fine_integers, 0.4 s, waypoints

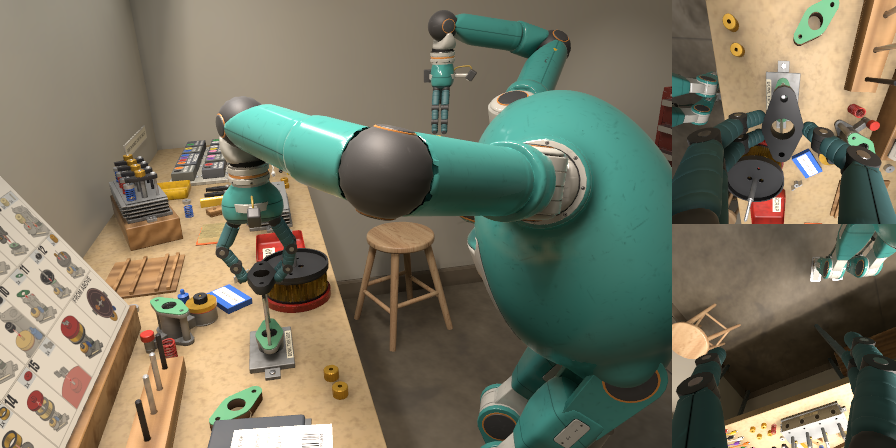R 248 -401 1081, 0 0 -100, 0 100 0, 126, tips 0 -75 146, 12 74 147, -12 74 147. L 463 326 998, 1 1 -100, 92 39 1, 39, tips 0 28 145, 12 -28 146, -12 -28 146. Base. Camera 125 1020 1374, 27 -89 -37, -96 -26 -6
24761,-40103,108138,-15,-31414,46,12610,0,-7490,14558,1152,7363,14674,-1152,7363,14674,46286,32592,99838,17386,26154,218,3879,0,2800,14509,1151,-2789,14630,-1152,-2790,14599,0,0,0

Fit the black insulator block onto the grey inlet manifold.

24749,-40108,108159,-13,-31412,45,12610,0,-7487,14560,1152,7361,14675,-1152,7361,14675,46288,32564,96168,17383,26149,216,2450,0,1730,14270,1152,-1842,14431,-1151,-1845,14400,6,-2,-2
